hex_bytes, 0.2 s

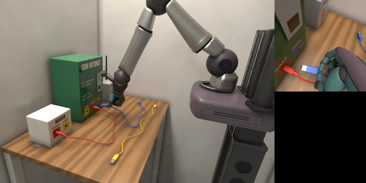R -132 414 847, -42 90 -13, 23 24 94, 0, tips 17 36 107, 20 53 108, 7 45 62, -10 43 55, -22 42 50. Camera 464, 2 34 94, 100 -6 0

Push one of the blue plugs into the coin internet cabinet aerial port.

8518D485D7DE80D8B5FFF800800800800800800800800800800800800800800800
